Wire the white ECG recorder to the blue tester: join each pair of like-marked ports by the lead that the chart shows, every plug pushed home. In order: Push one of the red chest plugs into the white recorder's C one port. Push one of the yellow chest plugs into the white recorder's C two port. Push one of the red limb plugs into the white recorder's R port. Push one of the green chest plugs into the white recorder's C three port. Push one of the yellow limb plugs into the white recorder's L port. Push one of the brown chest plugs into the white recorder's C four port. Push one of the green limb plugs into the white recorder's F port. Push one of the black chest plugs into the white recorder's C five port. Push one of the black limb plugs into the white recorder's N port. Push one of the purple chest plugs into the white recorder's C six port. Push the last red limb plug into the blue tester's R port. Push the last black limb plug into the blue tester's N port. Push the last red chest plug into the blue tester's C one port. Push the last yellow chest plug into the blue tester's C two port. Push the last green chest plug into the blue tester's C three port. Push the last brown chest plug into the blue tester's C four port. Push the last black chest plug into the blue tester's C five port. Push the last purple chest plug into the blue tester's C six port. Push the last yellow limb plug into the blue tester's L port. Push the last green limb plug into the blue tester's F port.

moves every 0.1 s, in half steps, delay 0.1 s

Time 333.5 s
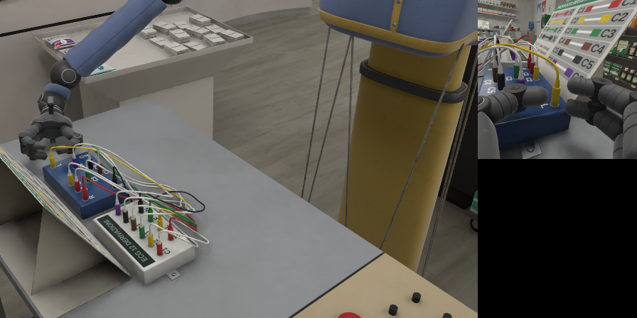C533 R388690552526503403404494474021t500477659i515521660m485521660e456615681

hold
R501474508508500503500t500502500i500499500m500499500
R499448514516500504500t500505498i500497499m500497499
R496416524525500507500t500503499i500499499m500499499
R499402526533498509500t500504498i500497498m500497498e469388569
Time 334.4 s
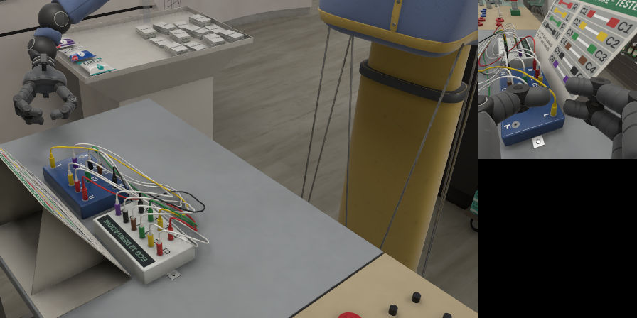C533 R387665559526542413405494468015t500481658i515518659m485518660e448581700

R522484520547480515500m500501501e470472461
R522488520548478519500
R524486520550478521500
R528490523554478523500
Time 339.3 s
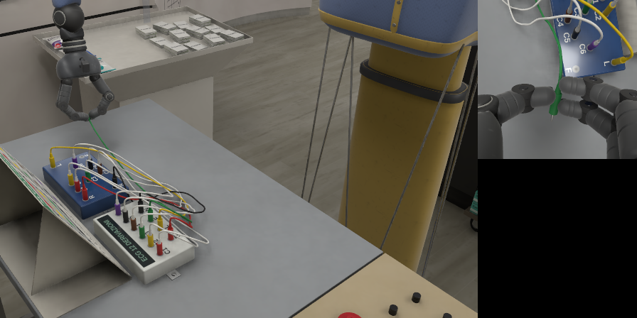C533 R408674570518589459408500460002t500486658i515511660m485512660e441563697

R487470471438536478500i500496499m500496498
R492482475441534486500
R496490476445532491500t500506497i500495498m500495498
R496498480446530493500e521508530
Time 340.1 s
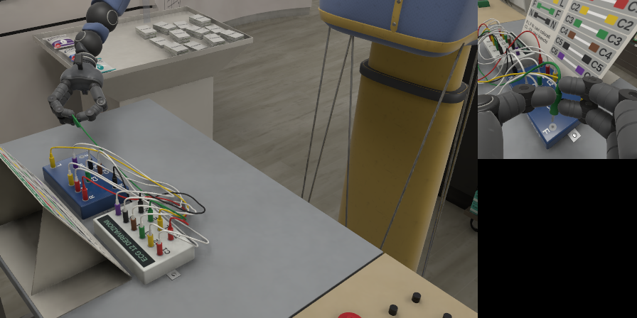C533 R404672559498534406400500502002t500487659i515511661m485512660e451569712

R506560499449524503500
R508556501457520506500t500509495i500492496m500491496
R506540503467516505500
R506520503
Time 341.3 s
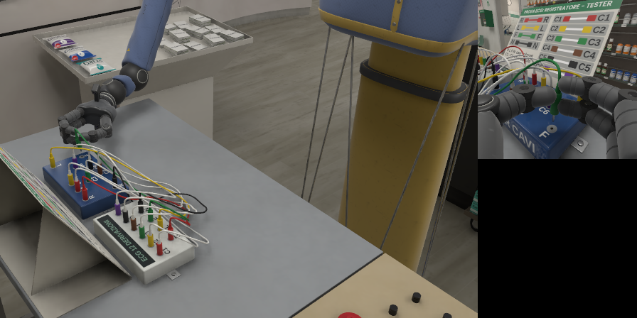C533 R404684559483503402402500517001t500487659i515510661m485512661e457596705

R504516496
R501510494t500515490i500487492m500486492
R501506494
R503506494
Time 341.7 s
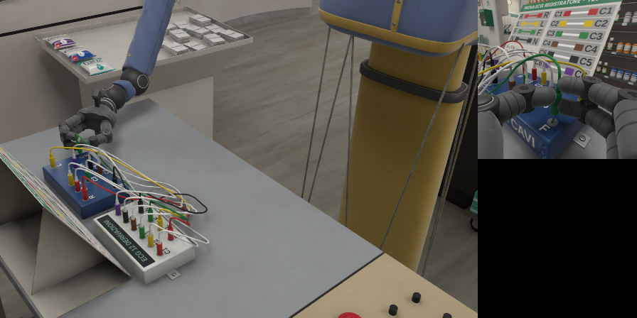C533 R404688558483503402402500517001t500487659i515510661m485511661e458599703

R504506496t500516489m500485492
R506508501502500502500t500517489i500486491
R509508507501500506500
R511508511501500510500t500518488i500485490m500484491
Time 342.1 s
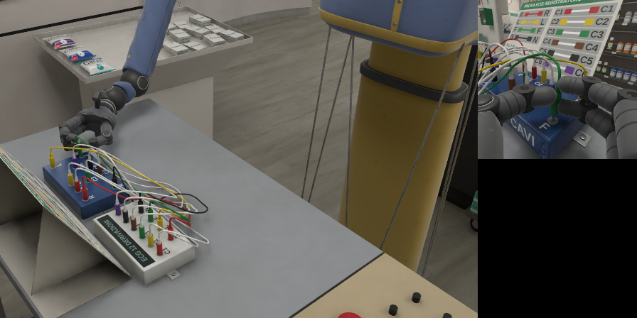C533 R404688558483503402402499517001t500487659i515510661m485511661e458599703

hold
Rt500519487i500485490m500483490
hold
hold
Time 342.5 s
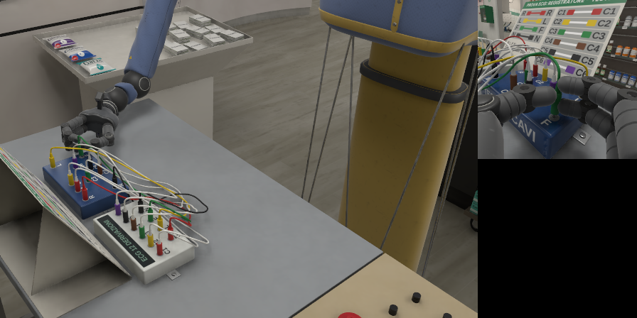C533 R405689559483502402402495517001t500487659i515510661m485512661e458600703

R504508504
R504514504
R504518504
R504522504
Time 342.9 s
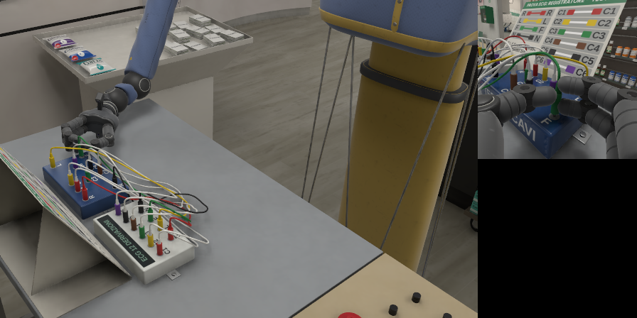C533 R405690559483502402402495517001t500487659i515510661m485511661e459601703

R504524504
R504518504
R504518504
hold
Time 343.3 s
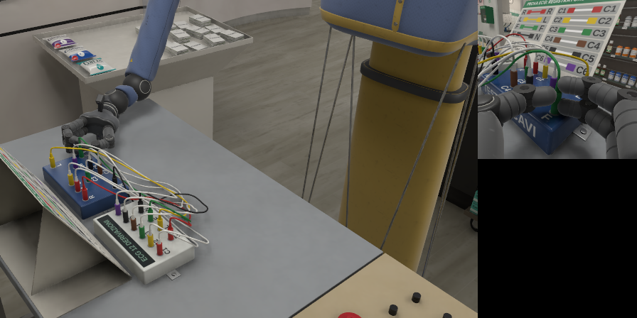C533 R405691559483502402402495517001t500487660i515510661m485511661e459602702

R504510504
R504504504
R504502502
hold
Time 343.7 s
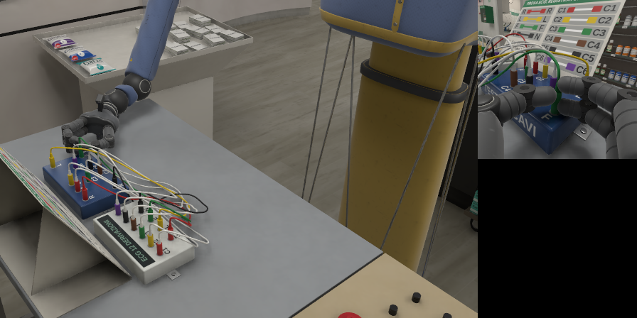C533 R405691559483502402402495517001t500487660i515510661m485511661e459602703

hold
Rt500517488i500487491m500485491
Rt500507494i500496495m500494495
Rt500495498i500507499m500505498
Rt500491500i500511500m500509499
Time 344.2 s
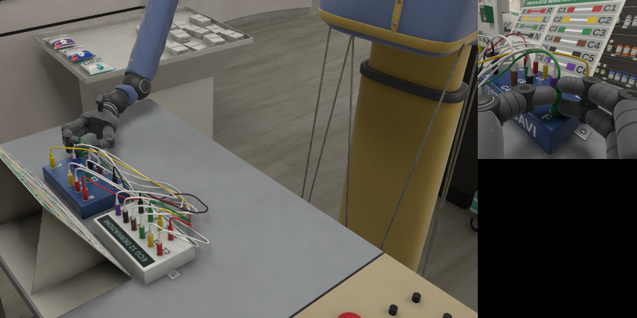C533 R405691559483502402402495517002t500487658i515511659m485512660e459601703

Rt500490500i500511500m500510499
Ri500507501m500507501
Rt500498500i500502500m500502500
hold
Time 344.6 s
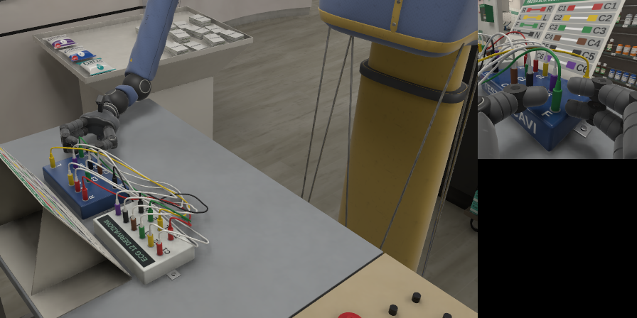C533 R405692559483503402402495517021t500477658i515521660m485521660e459601703

R503494506
R505492515
R506490523
R506490525
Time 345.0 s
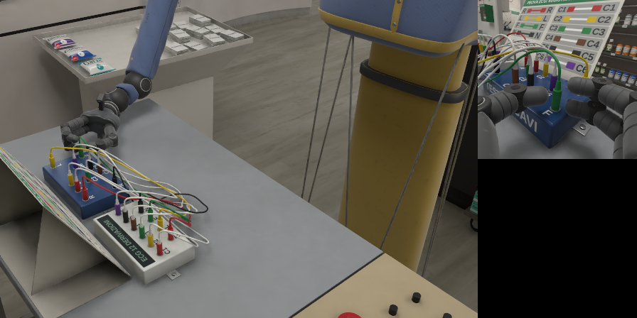C533 R406691562482503402402495517020t500478659i515521660m485521660e459600705

R506492519
hold
hold
hold
hold
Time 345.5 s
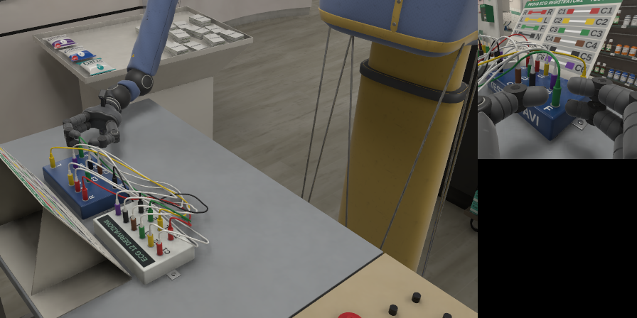C533 R406690564483503402402495517020t500478659i515521660m485521660e459598706

R504474517
R513452535502500500500t500496500i500504500m500504500
R530438543506504499500t500487502i500512500m500512500e490424541
R555438536508508497500t500484505i500520510m500520510
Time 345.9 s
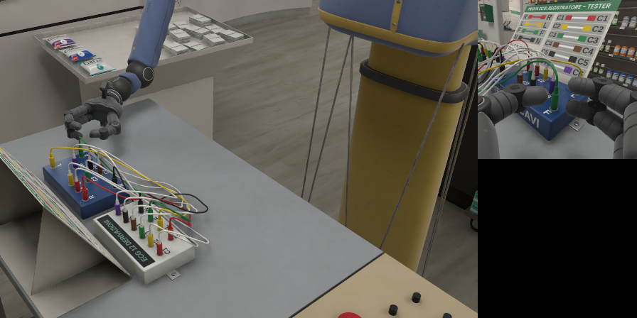C533 R409683570481505402402495519028t500474659i515524660m485524660e458588712

R581448518513512495500t500481514i500523517m500523517
R604464502519516494500t500473516i500526516m500526516
R613470495521520492500t500471512i500527509m500527509
R615470493521520490500t500470505i500526503m500526503
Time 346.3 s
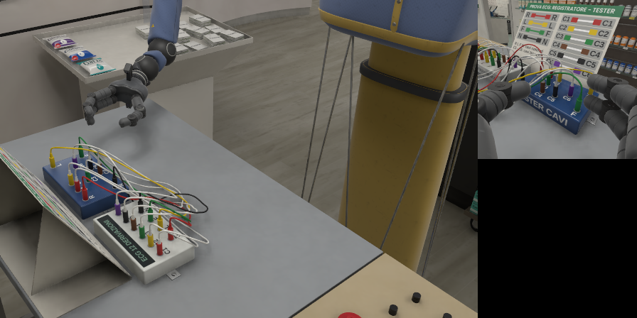C533 R428674572470518406405497530089t500444676i515556678m485556678e458573720

R613472493521520488500t500473500i500526500m500528500
R611472493519520488500t500476500i500525499m500526499
R603474494517518490500t500486500m500518499
R589478495515514489500i500510500
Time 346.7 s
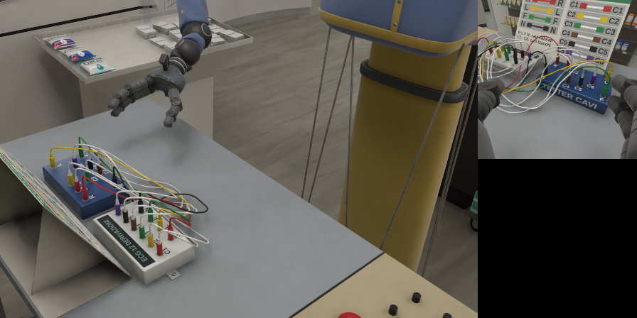C533 R450669571458535416410499544152t500413677i515587678m485588678e459570722

R563484496511510493500t500496500
R538490498506506497500t500496499i500501500
R518494498
hold
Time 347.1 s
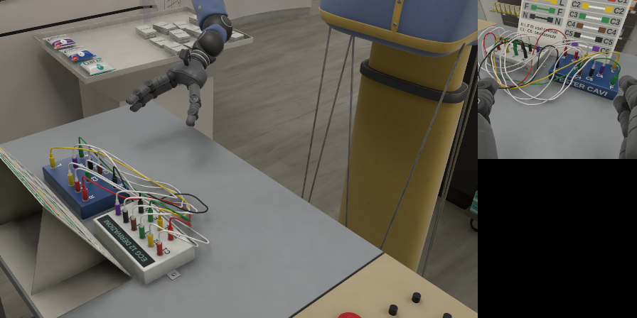C533 R459668570455541421413500549152t500409677i515590678m485590678e460573722

R504498498500500500500
R504498500
hold
hold
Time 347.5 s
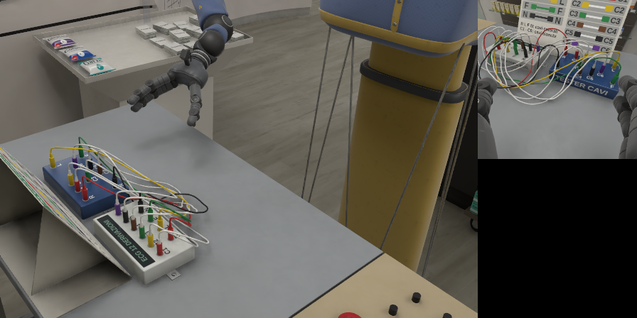C533 R459668570455541421413500549152t500408676i515590678m485590678e460573722

hold
hold
hold
hold
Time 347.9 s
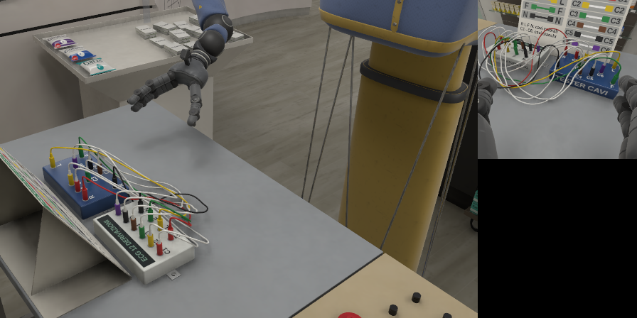C533 R459668570455541421413500549152t500408676i515590678m485590678e460573722

hold
hold
hold
hold
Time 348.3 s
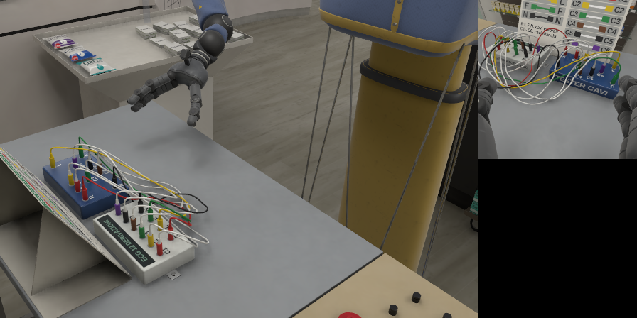C533 R459668570455541421413500549152t500408676i515590678m485590678e460573722

done
